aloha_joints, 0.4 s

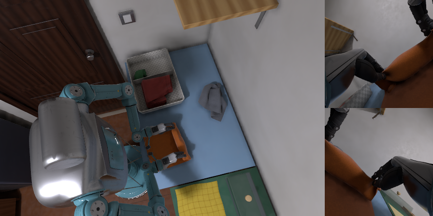R joints 47 26 -113 95 -52 -93 121, 452 -107 870, 79 0 -61, 61 0 79, 0, tips 15 36 125, 26 47 125, 4 52 127. L joints 50 19 -117 91 -47 -97 121, 450 69 869, 79 0 -61, -61 0 -79, 3, tips 14 -32 125, 19 -49 125, 4 -51 126. Torso joints 382. Base. Camera 367 -256 2044, 5 37 -93, 95 -32 -7
[0.869, 0.325, -2.036, 1.592, -0.814, -1.692, 2.107, 0.03, 0.014, -0.032, 0.125, 0.019, -0.049, 0.125, 0.004, -0.051, 0.126, 0.827, 0.462, -1.971, 1.651, -0.908, -1.616, 2.112, 0.00, 0.015, 0.036, 0.125, 0.026, 0.047, 0.125, 0.004, 0.052, 0.127, 0.382, 0.000, 0.000, 0.000]

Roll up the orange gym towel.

[0.804, 0.315, -2.046, 1.569, -0.872, -1.730, 2.107, 0.00, 0.017, -0.057, 0.117, 0.020, -0.035, 0.120, 0.004, -0.044, 0.122, 0.774, 0.446, -1.994, 1.622, -0.957, -1.661, 2.134, 0.00, 0.017, 0.058, 0.116, 0.019, 0.036, 0.119, 0.005, 0.043, 0.122, 0.381, 0.000, 0.000, 0.000]
